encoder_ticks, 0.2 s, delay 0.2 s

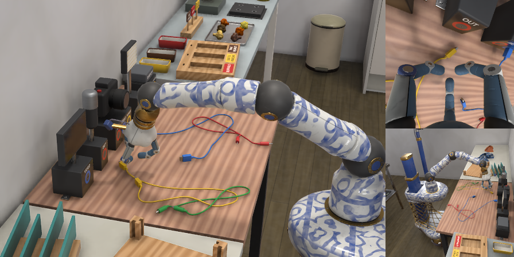R joints -37 51 -52 72 26 54 95, 689 23 54, 30 -27 -92, -25 -95 20, 23, tips 0 -19 132, 17 10 132, -17 9 133. Torso joints 410. Base. Camera 176 1529 989, 20 -86 -47, -97 -24 3
1627,2632,1460,2865,2339,2667,3131,23,0,-19,132,17,10,132,-17,9,133,410,0,0,2048

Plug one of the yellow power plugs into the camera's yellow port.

1638,2708,1431,2779,2352,2741,3290,23,0,-19,133,17,10,132,-16,9,133,410,0,0,2048
